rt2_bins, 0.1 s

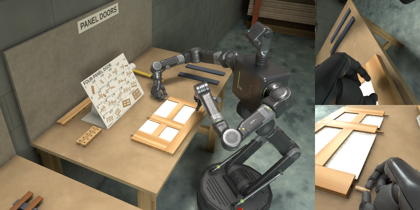R 435 -333 -1, -38 43 -82, 75 66 0, 0, tips 18 35 107, 19 54 108, 7 44 67, -10 41 60, -22 40 55. L 312 -95 67, 19 -19 -96, 71 71 0, 14, tips 15 -26 124, 15 -68 125, 6 -43 74, -10 -40 66, -22 -39 60. Base. Camera 1034 1223 1100, -27 -78 -57, -95 33 1

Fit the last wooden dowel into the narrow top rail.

0 128 129 128 128 128 128 255 128 128 128 128 128 128 128 128 128 128 128 128 128 128 128 128 128 128 128 128 128 217 128 128 128 128 128 128 128 128 128 128 128 128 128 128 128 128 128 128
